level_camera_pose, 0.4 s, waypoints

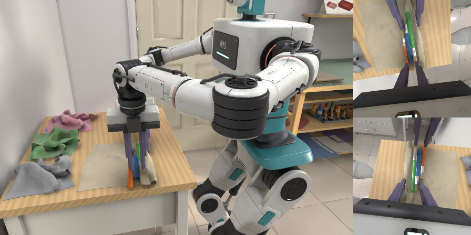R -123 450 740, 10 88 -46, -98 3 -17, 47. L -108 415 599, 0 100 0, 98 0 19, 22. Base. Camera 1270, 0 41 91, 100 0 0
R469612435510588454402503483047 L473604400500600500598500519022 B500500500

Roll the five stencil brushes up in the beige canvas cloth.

L469607394500600500599500517024
